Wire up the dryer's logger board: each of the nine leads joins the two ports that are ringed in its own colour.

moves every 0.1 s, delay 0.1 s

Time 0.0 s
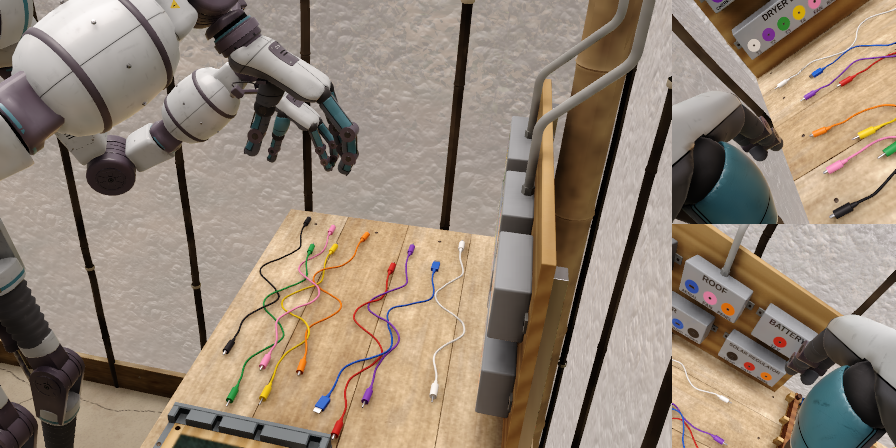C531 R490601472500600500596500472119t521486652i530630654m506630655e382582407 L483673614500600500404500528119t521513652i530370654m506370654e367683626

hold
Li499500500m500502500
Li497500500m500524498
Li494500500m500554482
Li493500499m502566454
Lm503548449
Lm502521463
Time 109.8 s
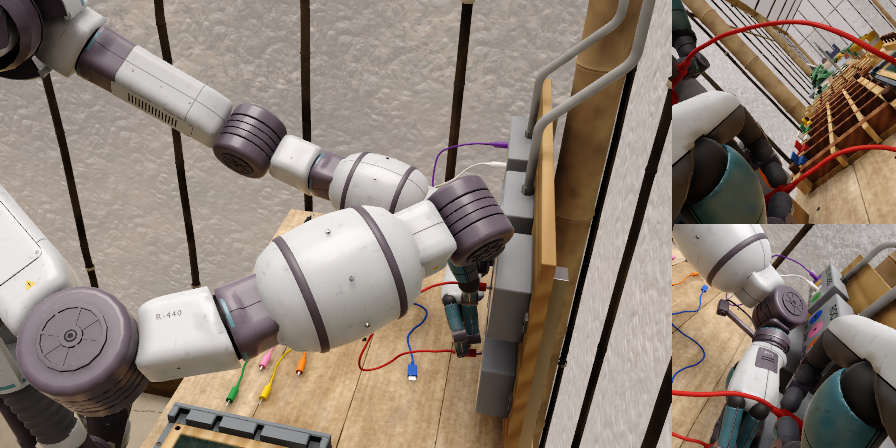C531 R555648454519598510528485595000t525544633i527570635m509556578e437619388 L555684457508581442520556581000t524456633i527429635m509444578e462634556

R503501499 L503500499e503495499
Le502496500
Rt500506498i501492496m500500501 L502500500t500493497i501507497m500500501
Rt500507497i502491495 L502500500500500499500t500492496i501508496
Rt500508496i502490494 Lt501491496i502509496
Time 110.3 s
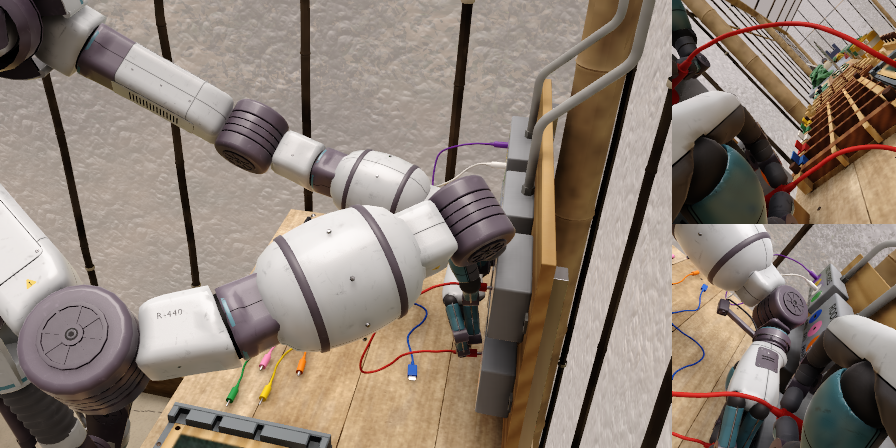C531 R555648454519598510528485595000t525544634i527570635m509556578e438619388 L556684457508581442520556581000t525456633i527429635m509444578e463633556

Rt500510496i502489494 Lt501489495i502510495
Rt501511495i503488493 Lt501488495i502511494
Rt501512495 L501500500500500499500
L501500501499500495500t501490495i502510495
L500499501498500493500t500490495
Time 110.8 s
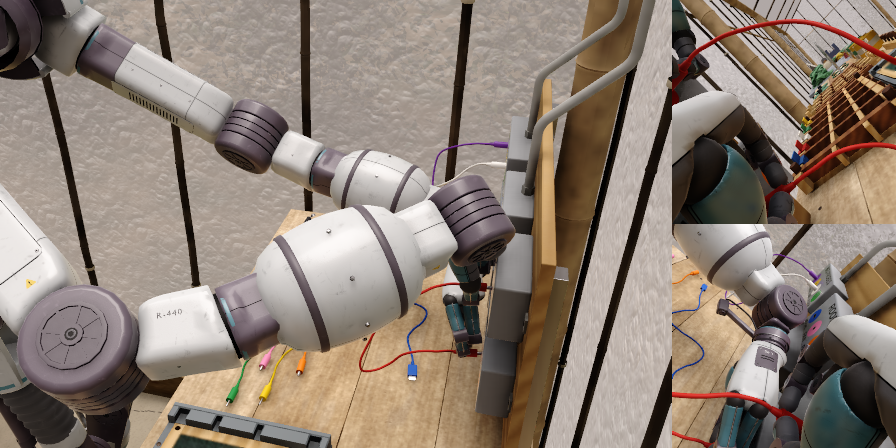C531 R555648454519598510528485595000t525544633i530569635m509556579e438619388 L556684457510581442521556580000t525456633i527430635m509444579e462634558

L501498501i502509495
L501497501t500491496
R501500501 Li501508496
L501499500500500499500
L501499500
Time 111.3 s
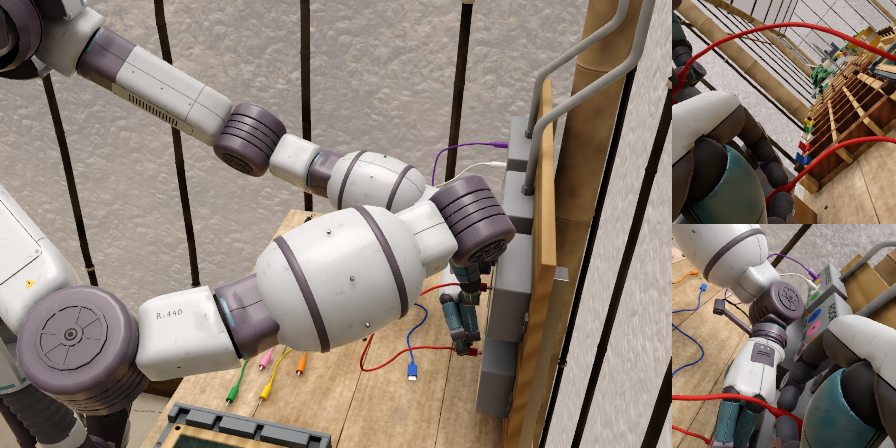C531 R555648454519598510528485595000t525544634i530569635m509556579e438619388 L556683457514579440524556580000t525456634i527430635m509444579e461636560

hold
hold
R501500501499497495500 L501499500500501501500
R501499500498495492500t502518490i501483488 L502499499t501485492i503514492m500501501
R502499500498496493500t502523487i502478485 L503499499t502477487i504521487
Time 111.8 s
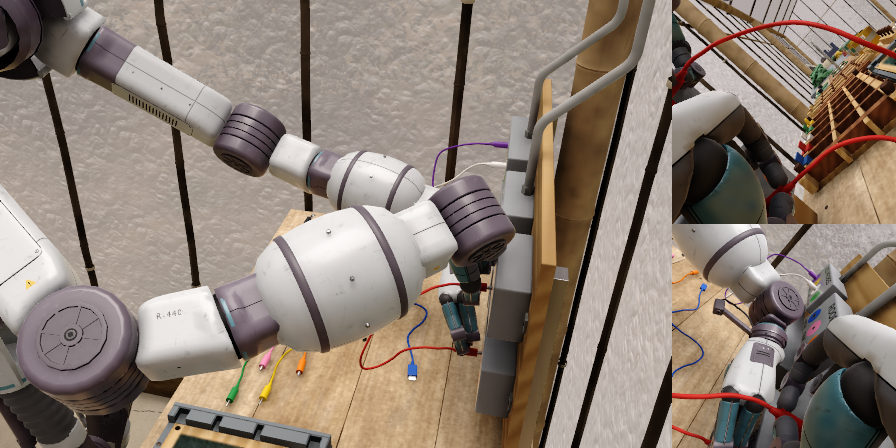C531 R555648454523597510526484595000t526544634i530569635m509556579e437619387 L556683457513579440524556579000t525456634i527430636m509444579e462635559

R504499499t502524486i503478484 L504499499t502475484i505522485e504490495
R506499498t503525486i505477484 L505499499t502474484i504523485e505488494
R507499497 L507499499m500499499e506487493
R507500496 L506500499e505489493
R507500496 L507500499e505490494
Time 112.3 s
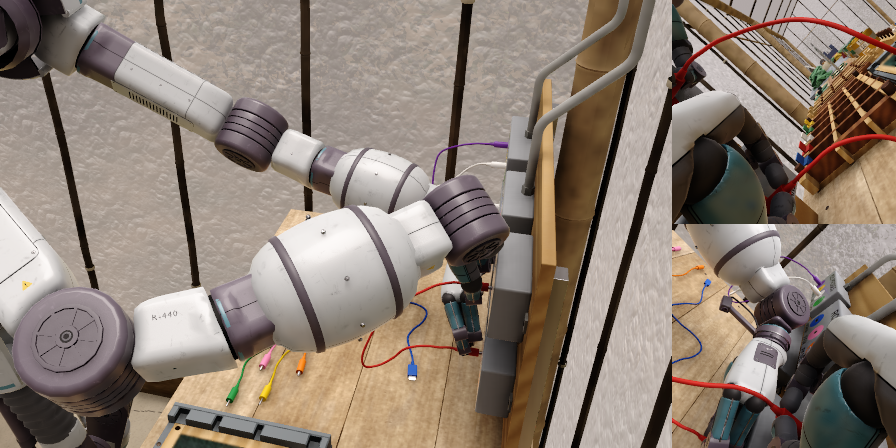C531 R556648454526596509522485596000t526544634i527570636m509556579e437619388 L557683457513579440525556579000t526456634i527430636m509444579e463631557

hold
Rt501524486i506476483
hold
L504500500
hold
